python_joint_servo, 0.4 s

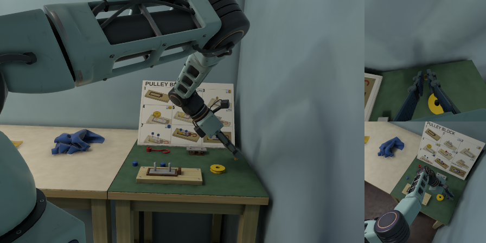R joints 25 72 55 84 -111 73 -63, 715 -70 61, 44 -54 -72, -78 -63 0, 12. Torso joints 411. Base. Camera -37 -305 364, 83 50 -25, 53 -85 4
arm.servo_j([0.438, 1.257, 0.966, 1.470, -1.940, 1.278, -1.097])
arm.gripper.move(0.012)
torso.move(0.411)
base.move(0.000, 0.000, 0.000)

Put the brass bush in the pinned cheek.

arm.servo_j([0.505, 1.112, 1.028, 1.791, -1.949, 1.278, -1.022])
arm.gripper.move(0.008)
